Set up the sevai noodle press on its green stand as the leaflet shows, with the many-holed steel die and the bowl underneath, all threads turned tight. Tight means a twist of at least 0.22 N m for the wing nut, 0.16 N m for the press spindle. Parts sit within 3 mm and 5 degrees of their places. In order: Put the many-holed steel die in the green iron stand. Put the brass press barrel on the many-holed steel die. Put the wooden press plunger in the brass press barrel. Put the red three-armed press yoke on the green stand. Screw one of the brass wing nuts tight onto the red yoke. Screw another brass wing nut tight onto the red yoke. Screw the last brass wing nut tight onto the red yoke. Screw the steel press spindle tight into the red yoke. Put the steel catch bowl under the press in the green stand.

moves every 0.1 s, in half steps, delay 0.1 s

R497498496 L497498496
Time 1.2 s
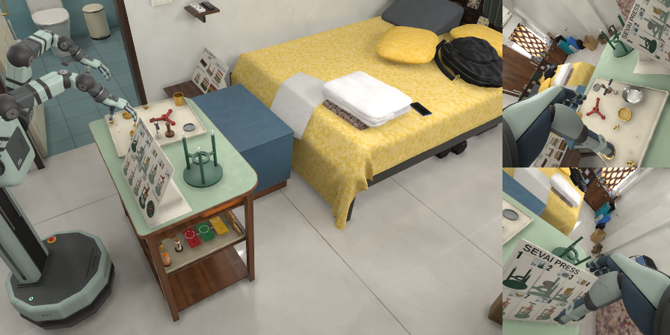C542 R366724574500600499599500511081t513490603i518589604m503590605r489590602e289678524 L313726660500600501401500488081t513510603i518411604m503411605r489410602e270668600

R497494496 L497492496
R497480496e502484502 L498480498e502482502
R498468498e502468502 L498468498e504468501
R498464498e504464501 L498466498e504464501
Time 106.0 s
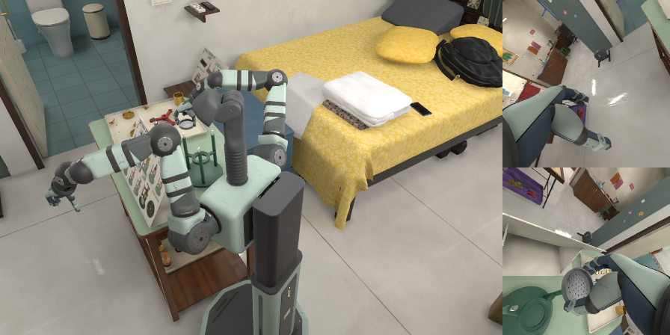C542 R430739582500600499403500526058t513503605i520573605m505574605r491537547e521684575 L352721453500600500594500465072t512503605i520418606m505418605r492466555e441660456

R533620522502508500500t502523498
R521618512502504500500
R513606505500502500500e501554526
R509590502500502500500
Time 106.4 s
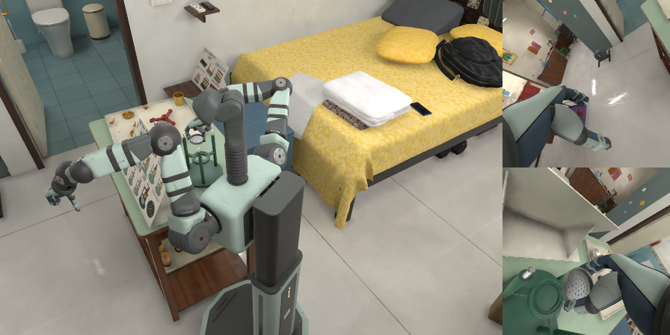C542 R436764587500600500405500530058t513503605i520573605m505574605r491537547e527696582 L352722453500600500594500465072t512503605i520418606m505418605r492466555e441660456

R504570501
R502552500
R502532498
R499516496
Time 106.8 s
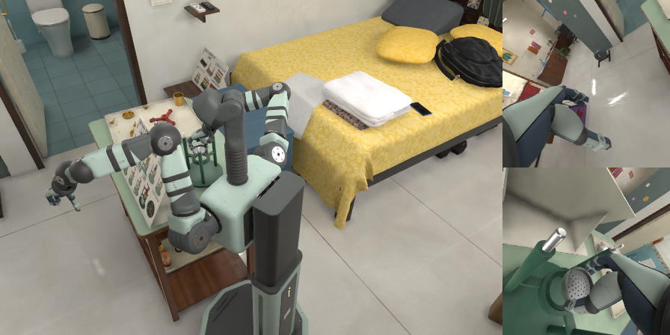C542 R437778588500600500405500531058t513503605i520573605m505574605r491537547e525703585 L352721453500600500594500465072t512503605i520418606m505418605r492466555e441660456

R499506496
R502500498
hold
hold
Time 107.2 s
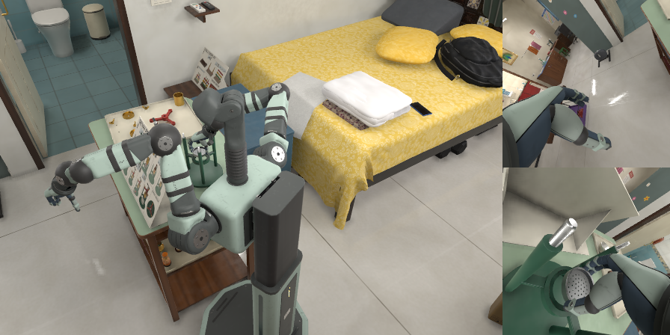C542 R437779588500600500405500531058t513503605i520573605m505574605r491537547e525704585 L352722453500600500594500465072t512503605i520418606m505418605r492466555e441660456

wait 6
R501500496
R500504492
R502506489500500498500
R504506489
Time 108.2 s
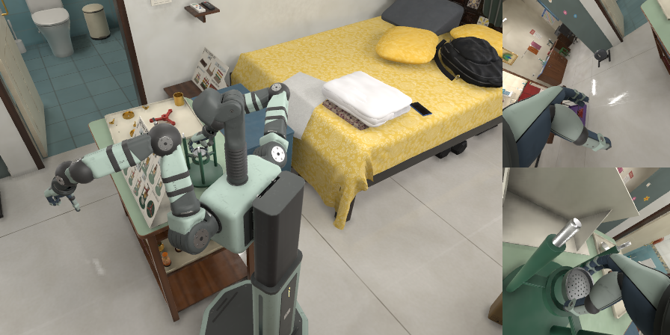C542 R437780587500600500405500531058t513503605i520573605m505574605r491537547e525704586 L352721453500600500594500465072t512503605i520418606m505418605r492466555e441660456

R504506489500500498500
R502506489500500498500
R501506494
R501506496
